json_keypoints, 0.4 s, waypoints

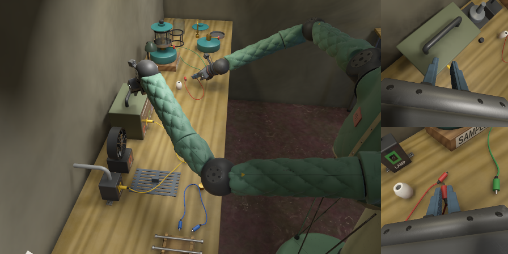R 775 -792 46, 73 -37 -57, -46 -89 -1, 12. L 969 -308 245, 34 -48 -81, -81 -58 0, 26. Base. Camera 604 817 1037, 9 -75 -65, -99 -12 0
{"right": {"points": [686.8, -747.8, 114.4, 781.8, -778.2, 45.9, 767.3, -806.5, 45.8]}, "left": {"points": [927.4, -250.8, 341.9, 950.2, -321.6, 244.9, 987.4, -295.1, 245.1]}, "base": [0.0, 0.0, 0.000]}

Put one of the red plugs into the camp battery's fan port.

{"right": {"points": [681.0, -682.5, 161.6, 770.8, -713.3, 87.4, 762.2, -731.6, 87.4]}, "left": {"points": [927.0, -250.3, 342.4, 949.8, -321.1, 245.5, 986.9, -294.5, 245.6]}}
